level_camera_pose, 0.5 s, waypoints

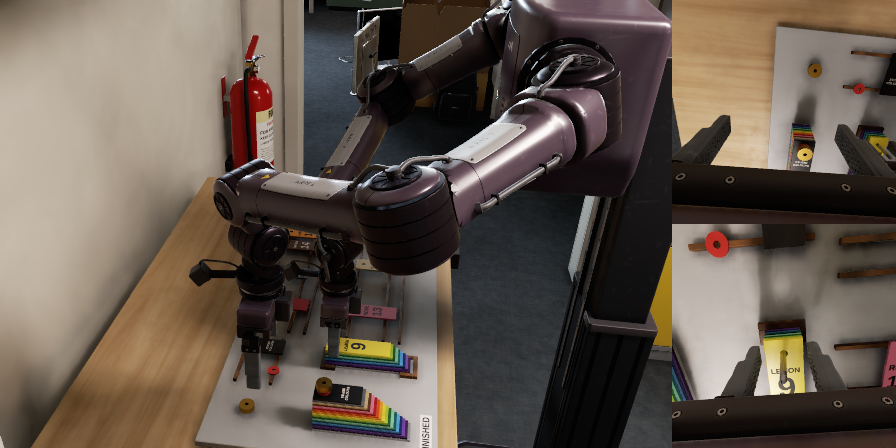R 22 832 995, 0 100 0, 12 0 99, 48. L -93 698 801, 0 100 0, 12 0 99, 110. Base. Camera 1632, 1 50 86, 100 -3 0
R506708499500600500512500599048 L477674450500600500512500599110 B500500500

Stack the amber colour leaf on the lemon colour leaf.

R505701499
